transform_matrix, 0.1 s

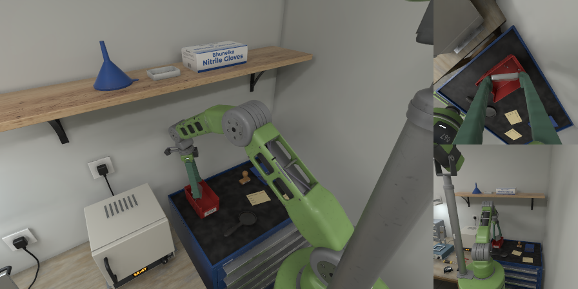R 719 90 112, -6 -12 -99, 87 -48 0, 87. Camera -43 421 902, 72 -42 -55, -53 -85 -3
matrix: 0.481 0.875 -0.060 0.719 0.867 -0.485 -0.118 0.090 -0.133 0.005 -0.991 0.112; gripper: 0.087

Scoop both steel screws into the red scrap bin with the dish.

matrix: 0.465 0.881 -0.086 0.720 0.866 -0.473 -0.163 0.093 -0.184 0.001 -0.983 0.111; gripper: 0.070
